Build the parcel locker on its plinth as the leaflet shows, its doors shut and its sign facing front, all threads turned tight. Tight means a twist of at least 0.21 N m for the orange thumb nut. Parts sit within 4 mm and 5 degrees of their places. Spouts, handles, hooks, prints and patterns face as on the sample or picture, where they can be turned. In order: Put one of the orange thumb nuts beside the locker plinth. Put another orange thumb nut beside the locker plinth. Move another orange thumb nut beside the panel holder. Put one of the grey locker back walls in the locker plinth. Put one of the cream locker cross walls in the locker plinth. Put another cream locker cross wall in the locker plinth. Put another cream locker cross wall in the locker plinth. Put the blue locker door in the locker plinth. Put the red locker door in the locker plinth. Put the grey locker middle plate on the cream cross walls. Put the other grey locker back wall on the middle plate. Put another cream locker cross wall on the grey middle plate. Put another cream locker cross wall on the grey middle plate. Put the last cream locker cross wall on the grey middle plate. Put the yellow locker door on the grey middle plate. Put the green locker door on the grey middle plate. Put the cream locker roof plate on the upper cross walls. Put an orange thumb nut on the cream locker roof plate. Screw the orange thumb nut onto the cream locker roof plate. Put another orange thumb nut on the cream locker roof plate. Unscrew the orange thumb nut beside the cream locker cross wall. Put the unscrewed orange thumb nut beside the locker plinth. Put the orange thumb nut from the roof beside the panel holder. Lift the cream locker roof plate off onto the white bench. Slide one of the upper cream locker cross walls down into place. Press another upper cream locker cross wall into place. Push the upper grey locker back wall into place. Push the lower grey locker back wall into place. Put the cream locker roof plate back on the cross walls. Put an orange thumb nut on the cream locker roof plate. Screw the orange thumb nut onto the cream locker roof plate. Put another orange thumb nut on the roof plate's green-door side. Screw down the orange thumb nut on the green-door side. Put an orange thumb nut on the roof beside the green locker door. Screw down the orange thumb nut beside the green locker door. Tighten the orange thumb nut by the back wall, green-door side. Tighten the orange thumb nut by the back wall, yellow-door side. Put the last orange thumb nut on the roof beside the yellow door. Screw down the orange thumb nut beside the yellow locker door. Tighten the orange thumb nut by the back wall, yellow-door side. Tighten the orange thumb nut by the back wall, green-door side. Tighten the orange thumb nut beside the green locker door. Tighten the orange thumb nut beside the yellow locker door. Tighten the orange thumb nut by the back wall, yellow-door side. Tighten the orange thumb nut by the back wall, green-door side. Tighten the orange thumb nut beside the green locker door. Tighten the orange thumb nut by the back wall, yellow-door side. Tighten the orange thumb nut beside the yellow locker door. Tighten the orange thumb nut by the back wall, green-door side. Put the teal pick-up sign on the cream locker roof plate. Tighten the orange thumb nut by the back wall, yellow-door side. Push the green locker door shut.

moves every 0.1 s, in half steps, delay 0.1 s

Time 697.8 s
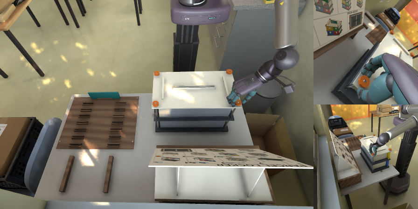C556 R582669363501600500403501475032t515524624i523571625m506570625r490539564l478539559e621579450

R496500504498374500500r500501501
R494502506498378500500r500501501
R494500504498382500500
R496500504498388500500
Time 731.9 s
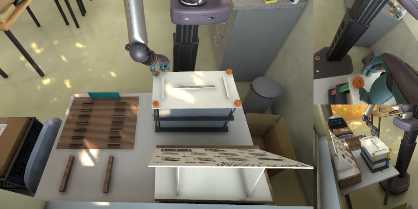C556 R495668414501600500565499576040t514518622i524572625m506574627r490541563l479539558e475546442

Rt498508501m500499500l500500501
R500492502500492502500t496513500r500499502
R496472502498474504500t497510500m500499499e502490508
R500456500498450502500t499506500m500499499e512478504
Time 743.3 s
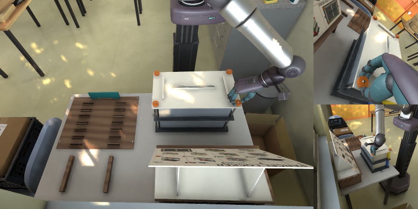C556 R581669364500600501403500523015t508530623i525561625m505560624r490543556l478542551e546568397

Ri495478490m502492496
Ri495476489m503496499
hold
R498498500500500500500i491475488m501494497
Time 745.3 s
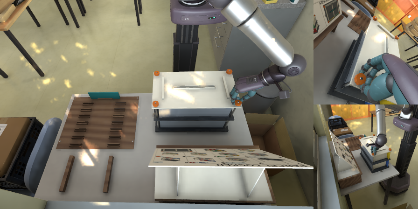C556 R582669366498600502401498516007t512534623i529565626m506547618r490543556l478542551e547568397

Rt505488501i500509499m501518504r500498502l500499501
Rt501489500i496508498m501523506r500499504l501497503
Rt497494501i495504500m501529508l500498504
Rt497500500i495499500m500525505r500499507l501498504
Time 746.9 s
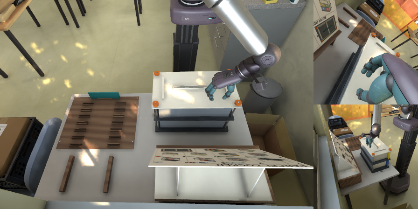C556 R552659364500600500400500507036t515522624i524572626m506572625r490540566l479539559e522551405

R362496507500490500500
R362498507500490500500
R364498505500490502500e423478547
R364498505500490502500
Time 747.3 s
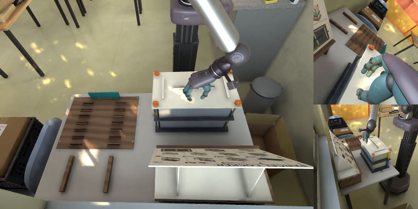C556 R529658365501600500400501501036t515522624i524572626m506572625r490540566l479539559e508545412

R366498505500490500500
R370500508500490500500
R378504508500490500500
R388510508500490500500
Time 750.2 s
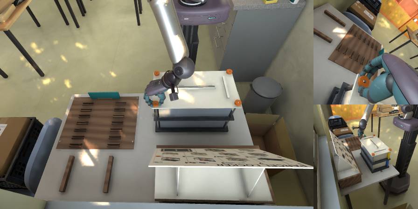C556 R491669366500600500402500519019t512529624i524563626m506563625r490540564l479539557e493553418

R500498504500540500500t509534485r500500497l501501498
R500498504500542500500t510534485r500500497l500500498
R500498502500542500500t512534485r500500497l500500498
R500498502500542500500
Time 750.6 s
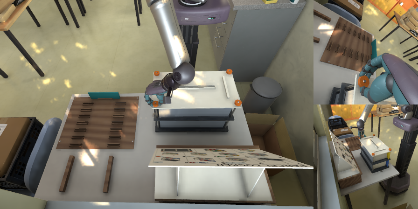C556 R491669366500600500409500541017t509530623i526561625m508563625r490540560l479540554e493556415

R500498504500540500500t515534485i495483493m497481491r500501497l500501498
R502498504500532500500
R502498504500524500500t518535485l500501498
R502498504500518500500t520535484r500501499
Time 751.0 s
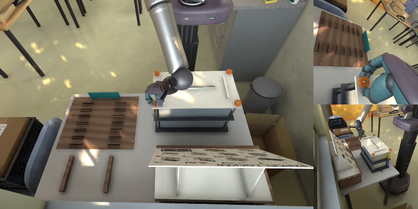C556 R491669366500600500419500559017t506530623i524560625m509563625r490541557l478541552e493558414

R502498502500516500500
R500498502500498500500t522535483m497480490
Rr499501499
R500498502t523536483i496483493m496480490
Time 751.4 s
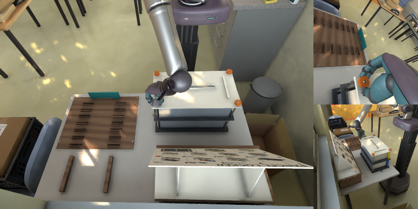C556 R491669366500600500422499562017t506530623i524560625m510563625r490542557l478541551e493559414

hold
hold
R500498502500486500500
R500498502498470498500
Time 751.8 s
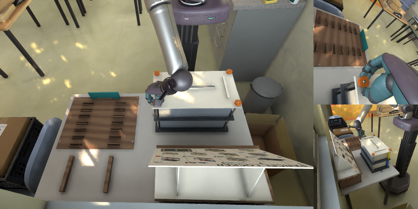C556 R491669366499600500420499560017t507530623i524561625m506563625r490542556l478541551e494558414

R500498502498456498500
R500498502498450498500t522536483i496481492m499482491r500501499
R500498500500448500500
R500498500500452500500
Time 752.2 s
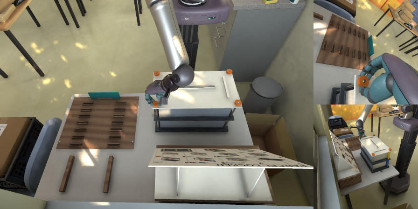C556 R491669367500600500407500537018t513529624i523562625m506561625r490543556l478542551e493554417

R500498498500460500500m500485493
R500498498500466500500
R500498498498472500500
R500498496498474500500
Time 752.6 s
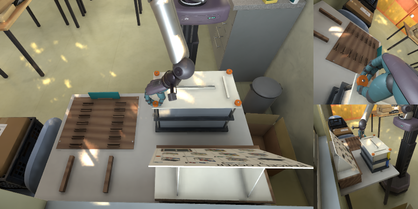C556 R491669367500600500401500514018t518529624i522563626m506559624r490543556l478542551e493551419

R500498496498474500500t510536483m499487493
R500498494500474500500
R500498494500474500500t507536483m500489494
R500498494498476500500
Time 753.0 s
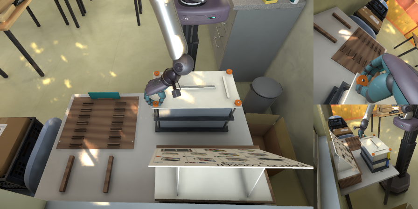C556 R491669367500600500400500498017t521529624i521564626m505558624r490543556l478542551e492549420

R500498494498474500500t505536484m500491495
R500498494498474500500
R500498494500474500500t502535484
R500498494500474500500
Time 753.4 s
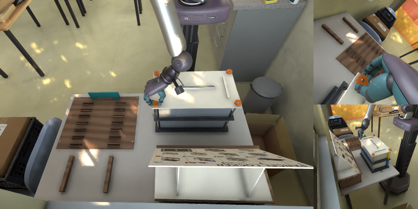C556 R491669368500600500401500483016t523530624i520564626m504557623r490543556l478542551e492547422

R500498494498474500500t499534484i500477491m501493496
R502498494498472500500
R502498492498472500500t497534485m501494497e490494514
R502498492500472500500t496534485
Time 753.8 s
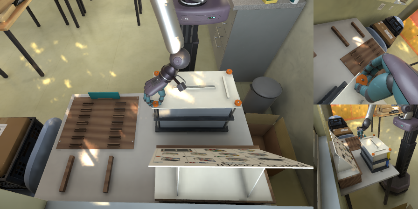C556 R491669368500600500405500469016t524530624i522565626m505556623r490543556l478542551e491545424

R502498492498472500500
R504498492498472500500t495534485
R502498494498472500500
R502498494500472498500
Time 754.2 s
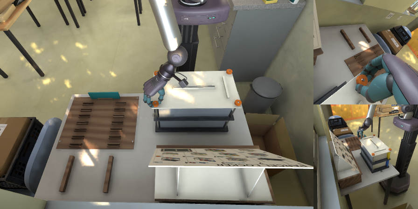C556 R491669367500600500411500455017t521529624i523564626m506558624r490543556l478542551e489544426

R504498494500472498500t496534485m500492496
R504498494500472500500
R504498496498480500500
R504498496498488500500t496534485
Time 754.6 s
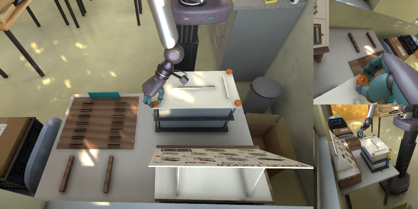C556 R491669367500600500418500442017t519529624i523564626m506558624r490543556l478542551e488543428

hold
hold
hold
R504498496500516500500t495535484
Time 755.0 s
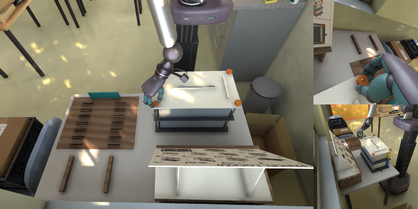C556 R491669367500600500420500440017t519529624i523564626m505558624r490543556l478542551e488543428

R504498496500538500500e510512480
R504498494500556500500t494534484
R502498496500564500500
R502498498500566500500t498534485i497479492m500489495
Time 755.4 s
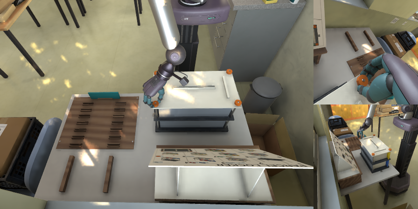C556 R491669367500600500411500454017t515530624i523564626m505560624r490543556l478542551e489544426

R502498498500562500500
R502498500500554500500t505534486
R502498502500546500500
R502498504500540500500t510533486i498482493m500486494
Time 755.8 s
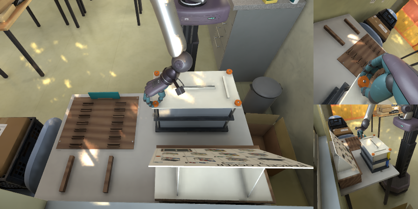C556 R491669366500600500400500492016t506530623i523561625m506562625r490543556l478542551e493549420

R502498504500538500500t511526491i499486495m500488496l500501499
R502498504500538498500t513524492i498487495m499488496
R502498502500538498500t514528490i497487495m498486495
R502498502500538498500t516531487i496485494m498484493
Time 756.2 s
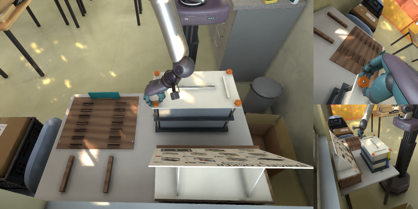C556 R491669366500600500401500514016t504531623i525560625m506563626r490543555l478542550e494551418

R502498502500538500500t516533486i496483493m499484492l501499501
R500498502500538500500t517533486m501485493e496524488
R500498502500538500500t518532486
R500496500500538500500t519532486i494482492
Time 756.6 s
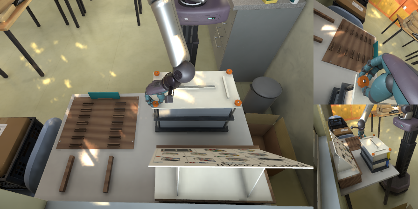C556 R491669367500600500407500536013t505532622i526560625m505561625r490543555l478542551e494554416

R500498500500538500500
R500498498500538500500t519532485i494481492
R500498498500538498500t520533485
R498498498500528498500
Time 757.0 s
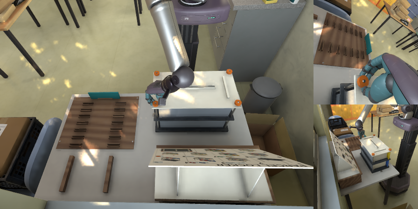C556 R491669367499600500416499555015t506532623i525562625m506561625r490543556l478542551e494558414

Rt521533485i495479491m499485493
R498498498
Rt522533484
hold
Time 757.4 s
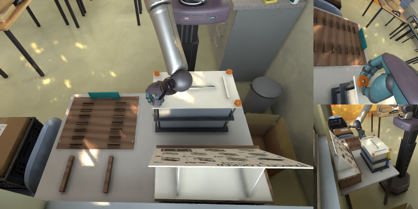C556 R491669367500600501422500562015t508532623i524563626m506561625r490543556l478542551e494559414

hold
R500498502500500500500
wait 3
R500498502500500500500
hold
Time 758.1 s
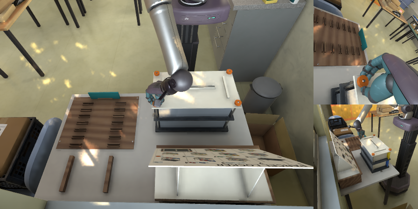C556 R491669367500600501421499561015t508531623i524563626m506560625r490543556l478542551e494559414

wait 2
Rt514525491i497484494m499491496
Rt505507499i499495499m500497499
Rt500499500i500501500m500501500
Rt501497500i500503500m501503500
